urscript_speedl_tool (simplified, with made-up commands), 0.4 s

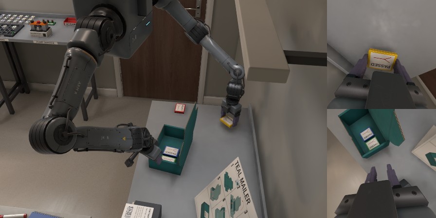R -29 978 851, 26 91 33, 79 0 -62, 32. L 356 1113 1239, 1 100 0, -60 0 80, 73. Base. Camera 1169, 0 64 77, 100 0 0

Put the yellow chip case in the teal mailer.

right: speedl(in_tool([0.000, 0.000, 0.000, 0.00, 0.00, 0.00]), a=5)
right: rq_move(169)
left: speedl(in_tool([0.001, -0.001, -0.067, 0.00, 0.00, 0.00]), a=5)
left: rq_move(62)
set_base([0.000, 0.000, 0.000])
